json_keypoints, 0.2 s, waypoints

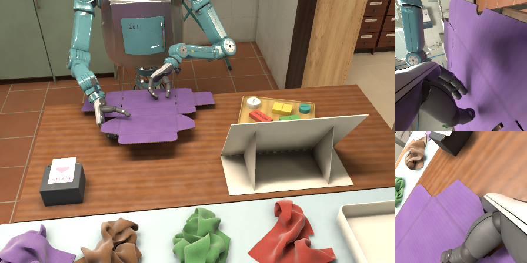R 722 -101 892, 41 88 -23, 60 -45 -66, 68, tips 15 5 124, 21 88 126, 4 88 126. L 512 56 869, 85 8 -53, -12 99 -5, 30, tips 15 -25 124, 21 -69 126, 4 -69 126. Base. Camera 1976 26 1866, -77 10 -63, 13 99 0
{"right": {"points": [672.2, -207.0, 919.8, 695.0, -81.2, 921.2, 748.4, -121.2, 863.3], "thumb": [15.4, 5.0, 124.3], "index": [21.2, 88.4, 125.8], "middle": [4.1, 88.2, 125.6]}, "left": {"points": [410.1, 47.1, 932.1, 508.7, 80.7, 867.6, 514.7, 31.5, 870.1], "thumb": [14.8, -24.7, 124.1], "index": [21.1, -69.2, 125.6], "middle": [4.1, -69.5, 125.6]}, "base": [0.0, 0.0, 0.000]}

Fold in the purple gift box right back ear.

{"right": {"points": [672.3, -207.0, 919.8, 694.9, -81.1, 921.3, 748.6, -121.5, 863.1], "thumb": [14.6, 4.8, 124.5], "index": [21.2, 88.4, 124.8], "middle": [4.1, 88.4, 125.6]}, "left": {"points": [410.9, 47.2, 930.5, 509.4, 81.3, 865.9, 515.6, 32.0, 868.5], "thumb": [14.9, -24.6, 124.2], "index": [21.1, -69.3, 125.6], "middle": [4.1, -69.4, 125.6]}}
